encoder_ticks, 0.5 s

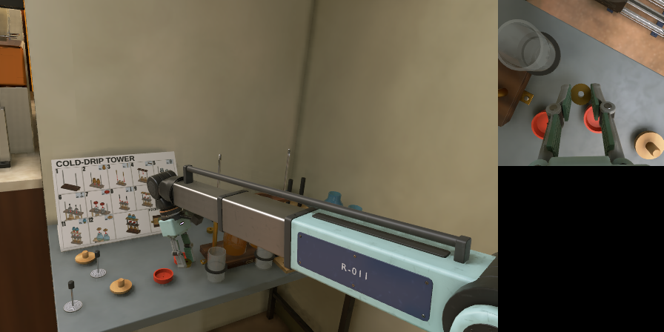R joints -12 82 177 177 -7 -104 -18, 760 128 836, -34 -20 -92, -50 87 0, 27. Torso joints 673. Camera -78 466 1433, 81 -50 -32, -50 -86 9
1908,2977,177,177,1969,868,1845,27,673

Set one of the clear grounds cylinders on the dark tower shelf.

1898,2933,189,189,1938,841,1825,17,674
